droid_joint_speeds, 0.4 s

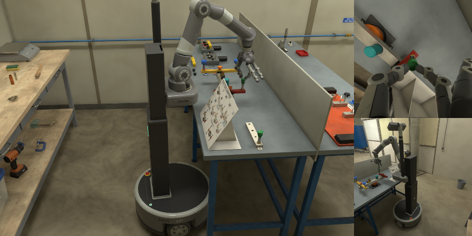R joints -15 13 -2 113 -17 63 47, 517 109 236, 0 0 -100, 63 -77 1, 15, tips 0 -22 175, 30 122 160, 0 17 178, -30 121 160. Torso joints 807. Base. Camera -217 -1758 1078, 12 85 -51, 99 -15 -1

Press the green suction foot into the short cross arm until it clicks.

[0.00, 0.04, 0.00, 0.03, 0.03, -0.08, 0.02, 0.98, 0.000, 0.008, 0.000, 0.000, 0.000, 0.000, 0.000, -0.010, -0.001, 0.000, 0.000, 0.000, 0.000, 0.000, 0.000, 0.000]
